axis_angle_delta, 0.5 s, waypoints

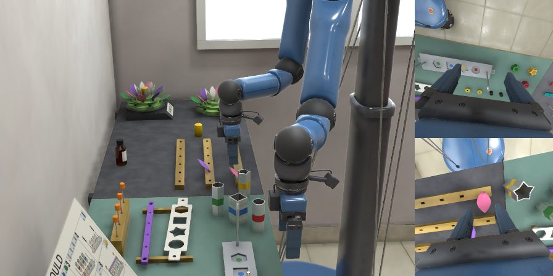R 335 67 923, -5 -1 -100, -1 100 -1, 49. L 255 700 1028, 0 0 -100, 0 100 0, 94. Base. Camera 446 1746 1729, -2 -92 -40, -100 2 -1

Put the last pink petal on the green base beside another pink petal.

right position: 0.1 0.0 -5.3; rotation: 0.57 -0.11 -0.81 0.6
left position: 0.0 -0.1 0.1
base: 0.0 0.0 0.0
